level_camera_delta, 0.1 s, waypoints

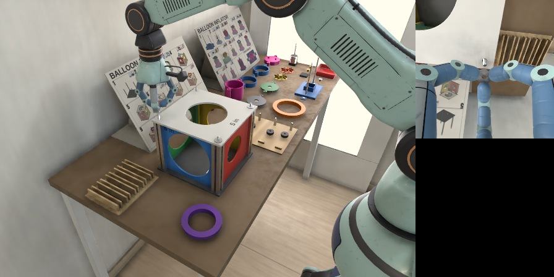R -145 458 752, 0 100 0, -82 0 -57, 15, tips 0 -16 133, 13 7 132, -14 7 133. Base. Camera 690, 0 60 80, 100 0 0

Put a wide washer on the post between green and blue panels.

R500505499501501500485t500503498i495499498m505496496 B500500500
